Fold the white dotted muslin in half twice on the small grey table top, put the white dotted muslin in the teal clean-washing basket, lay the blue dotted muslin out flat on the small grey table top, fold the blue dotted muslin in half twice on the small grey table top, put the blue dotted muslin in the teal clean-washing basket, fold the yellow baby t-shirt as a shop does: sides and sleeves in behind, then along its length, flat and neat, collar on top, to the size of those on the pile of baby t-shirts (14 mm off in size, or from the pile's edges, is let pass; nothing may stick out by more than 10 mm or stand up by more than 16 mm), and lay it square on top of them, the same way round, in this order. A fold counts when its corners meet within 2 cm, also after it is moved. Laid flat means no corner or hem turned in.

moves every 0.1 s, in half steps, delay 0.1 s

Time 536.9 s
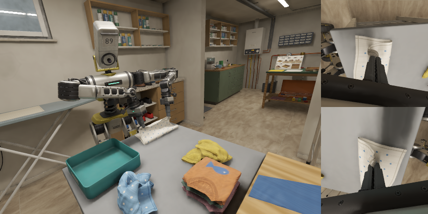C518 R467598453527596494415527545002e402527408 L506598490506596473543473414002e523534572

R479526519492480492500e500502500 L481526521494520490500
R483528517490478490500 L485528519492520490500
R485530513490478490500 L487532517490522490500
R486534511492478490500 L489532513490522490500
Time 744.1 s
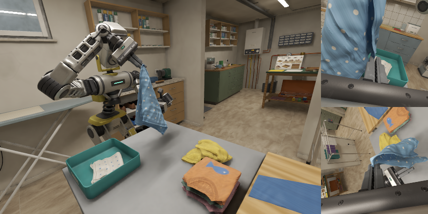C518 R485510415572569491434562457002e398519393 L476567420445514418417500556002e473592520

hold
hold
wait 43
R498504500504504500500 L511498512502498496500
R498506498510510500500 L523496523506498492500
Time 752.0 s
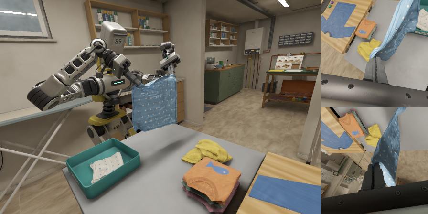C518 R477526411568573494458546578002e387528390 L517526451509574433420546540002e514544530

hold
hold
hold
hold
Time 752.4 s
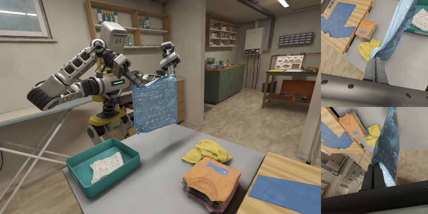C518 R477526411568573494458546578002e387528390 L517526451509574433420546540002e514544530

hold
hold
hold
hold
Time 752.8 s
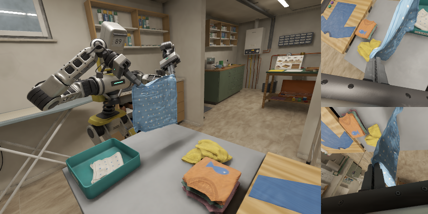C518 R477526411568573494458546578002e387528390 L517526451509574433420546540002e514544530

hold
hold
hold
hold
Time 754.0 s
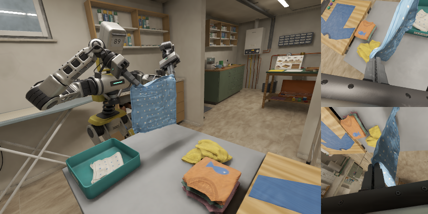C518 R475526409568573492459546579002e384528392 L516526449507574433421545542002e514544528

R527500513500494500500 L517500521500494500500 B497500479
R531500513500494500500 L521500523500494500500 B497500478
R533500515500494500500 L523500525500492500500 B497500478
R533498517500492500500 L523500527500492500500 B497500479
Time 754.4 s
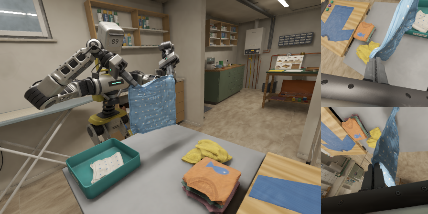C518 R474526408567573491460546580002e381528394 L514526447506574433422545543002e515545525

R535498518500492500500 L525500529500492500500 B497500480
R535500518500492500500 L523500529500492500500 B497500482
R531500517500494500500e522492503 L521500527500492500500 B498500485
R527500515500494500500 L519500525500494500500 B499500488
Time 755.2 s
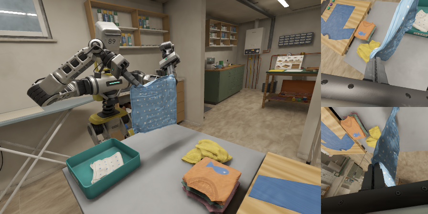C518 R476526410567573493458546578002e381526398 L516526450508574433421545541002e517546525

R508500506 L506500510500498500500
hold
hold
hold
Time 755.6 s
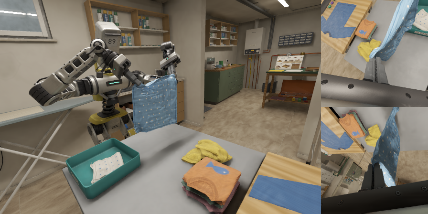C518 R477526411567573493458546578002e383526398 L517526451508574433420545540002e517547526

R500500500
hold
R506506496 L506504496
R512512489 L512512491e505498512
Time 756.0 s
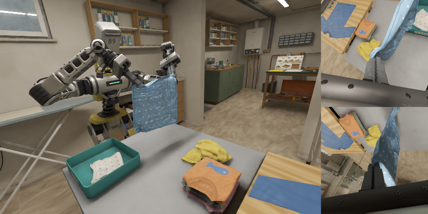C518 R478526410567573493458546578002e383526398 L517526451508574433421546540002e517547526

R517520481 L519522485e507498520
R523524477 L527524481e505502516
R527530473 L529528477
R527532473 L531532477
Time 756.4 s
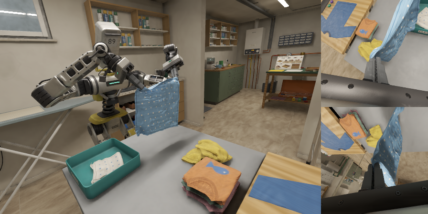C518 R482531406567574493458546578002e385529398 L522532447508574433420545540002e518547529

R527532471 L531532475
R529532471 L531532477
R529532471500500500500 L531530477
R527532471 L531530477
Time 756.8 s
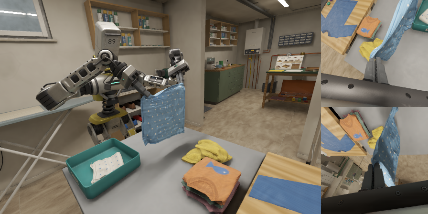C518 R489538400568573494458546578002e388532399 L529539441508574433420545540002e517550528

R525530473 L531530477
R525528473 L531528479
R521524477 L525524483500498498500
R515520481 L519518487
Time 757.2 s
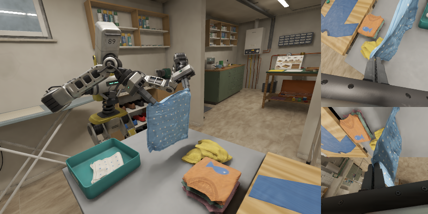C518 R494544394568573494457546578002e392535400 L535545436508574433421546540002e516551526

R502516492500500500500 L506514498500500500500
R490514504 L494512508
R481516515500500502500 L485516519500500502500
R473522521502498504500 L479522527502500502500
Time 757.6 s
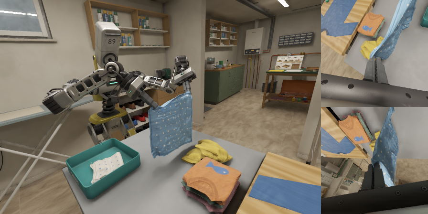C518 R493548395568573494457546578002e390537399 L534548437508574433420545541002e516554527

R469526525 L473524531502502502500
R465526526502498504500 L471524531502502502500
R463522528502498504500e468504493 L469524533504502502500
R463522530502498504500 L470522535
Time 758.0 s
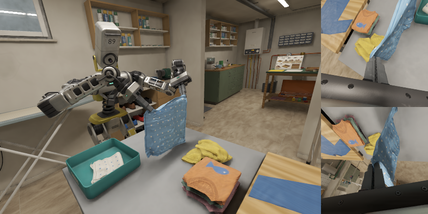C518 R487553401566575497455543578002e384539398 L528554443506575434421543543002e516560533

R463522530500500506500 L470520535504502502500
R461524530500500506500 L470520535504502502500
R463524528500498506500 L470522535504500502500
R465524526 L469524533504500502500
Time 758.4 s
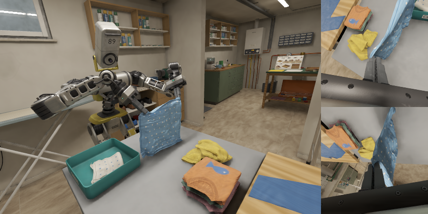C518 R480558407564577498453542578002e378541397 L521558450504577436421542545002e515564539

R475518519500500504500 L481516523
L493506512502500500500
hold
hold
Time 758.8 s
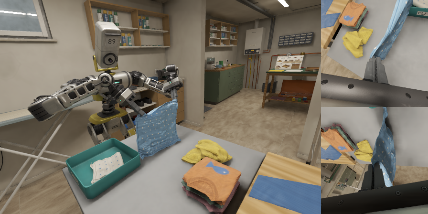C518 R477561410563577499452541578002e376542397 L518561453503578437421541546002e515566541

hold
R484512509500500502500 L491510514502500500500e501502518
R473524521 L479524525
R467530525500500504500 L473530529502500500500
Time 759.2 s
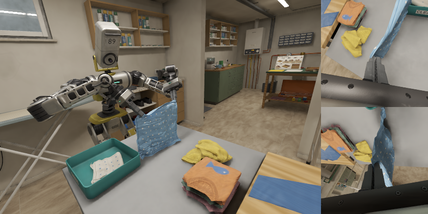C518 R475563412563577499452541578002e373543397 L516563455503578438421540546002e514567544

R469534523 L473530529502500500500
R469534523500498504500 L475532529504500502500
R469534523500498504500 L475534529
R471536523500500504500 L475534527
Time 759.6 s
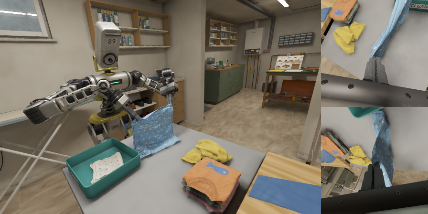C518 R469570418562579500450539577002e368546398 L510570461502579439421539547002e512571551

R471538523500500504500 L477534527504500500500
R471538523500500504500 L477536527504502500500
R471538521500500504500 L477538527
R473538521500498504500 L477538527502500502500
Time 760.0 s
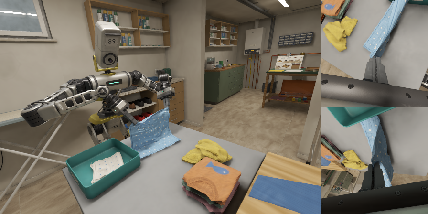C518 R464578423561580501449538577002e364549399 L505578466501580440421538549002e510575558

R473538519500498504500 L477536525504500502500
R473540519500500504500 L479536525
R473540521500500504500 L479538525502500500500
R473540521 L479538525502500500500
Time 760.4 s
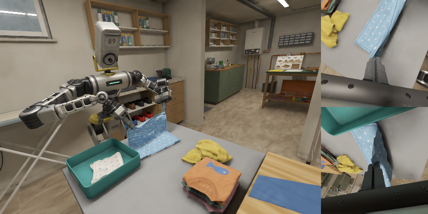C518 R459586428559581502447537577002e360552400 L500587470500581441421536550002e507578565

R473540519 L479538523
R475538519 L479538523502500498500
R475540519498500504500 L479538523
R475540519e488506505 L481540523
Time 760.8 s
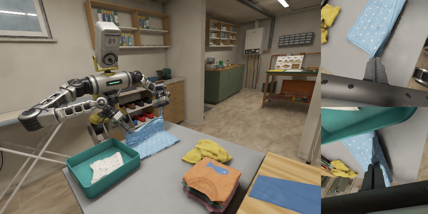C518 R454595432558581502447537576002e357555401 L495595475501581442422537550002e503580572

R475540519 L481540523
R475540517498502502500 L481540525502498498500e486498535
R475540517 L479538523
R477540517 L481536521502500498500
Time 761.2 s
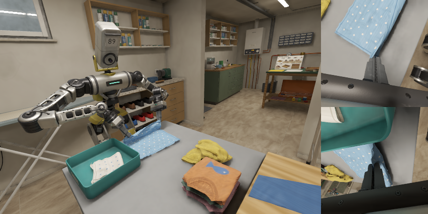C518 R450603437558581501447537576002e354558403 L491604479501582442422537550002e499580579

R477536515498500504500 L483534521
R481530513496500504500 L487530519504500498500
R484522509 L491522514
R490512504 L494510508
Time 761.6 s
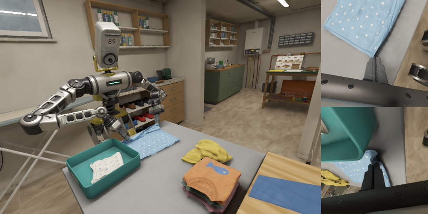C518 R446610440557582500446537576002e352561404 L487610483502583444423537551002e496581583

hold
R496502498 L502500502
hold
R498498498 L502496502500498498500
R502486498 L504484500496496496500
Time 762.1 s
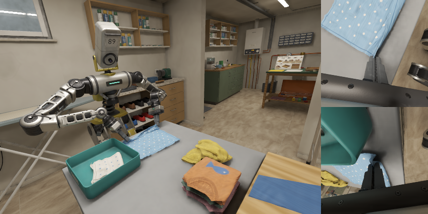C518 R446610440557582500446537576002e352561404 L487610483503582443422538551002e496581583

R508470498 L506470498492494494500
R516452495 L514452493492494492500
R522440493502500500500 L519438487492494492500
R528434489 L521432483
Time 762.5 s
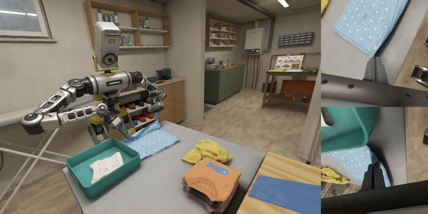C518 R449601439557582500446537576002e356558402 L490601481508579439423544546002e497581582

R531432485504500498500 L525432479498498498500e534488460
R535434480506500496500 L531434475
R537438476508500494500 L535438472502500500500
R539442470510500494500 L537442470502502500500
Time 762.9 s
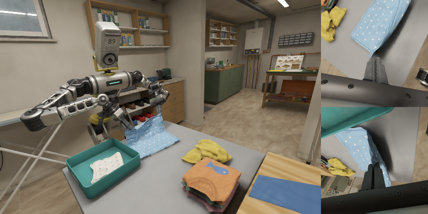C518 R457587435559581503447535577002e361553400 L496587476510579439422544545002e504578571

R541444468512498493500 L539444468502502500500
R541444468512498491500 L543446468502502500500
R543446468512498491500 L543446468504500500500
R543448466512500491500 L543448468
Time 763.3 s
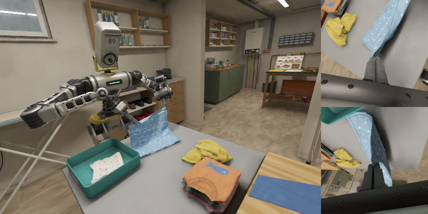C518 R465575428563577511448532579002e364550399 L505575469509580441423543547002e511574559

R542448464510500492500 L543448466502500500500
R542448464510500492500e522482495 L544448464502500498500
R544448464510500490500e526484497 L544448464
R544450464510502490500 L544450464502500496500
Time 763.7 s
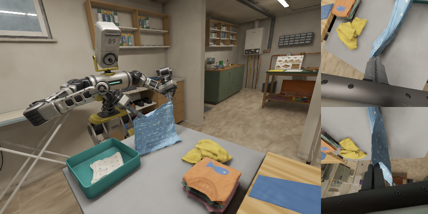C518 R475564420568571517450529581002e370547398 L514564461509581442423543547002e515567547

R544450462509502488500 L544450462
R546452462509502488500 L546452462500498496500
R548454460509504488500 L546454460498498494500
R548458458508504490500 L548458458498498494500
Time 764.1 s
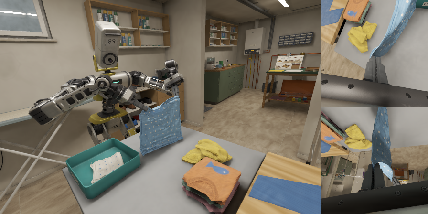C518 R485553412574564520454527584002e377546398 L524553453512581442424545547002e517558537

R548462454506504492500 L550462456
R548466454504504492500 L548466456498498496500
R546472458502504494500 L546472456
R538482464500504496500 L538480462496498496500
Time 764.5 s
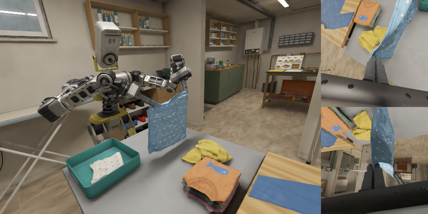C518 R496546401578559520457527586002e387544399 L535546442515580441425547546002e517550528

R531490471500504496500 L531488473496498496500
R517494483 L515496485
hold
L500500500
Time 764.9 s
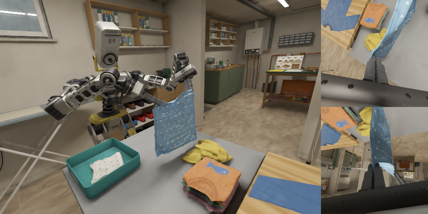C518 R499545398579558519459528587002e391543400 L538545439516579440425549545002e516548525

hold
hold
hold
hold
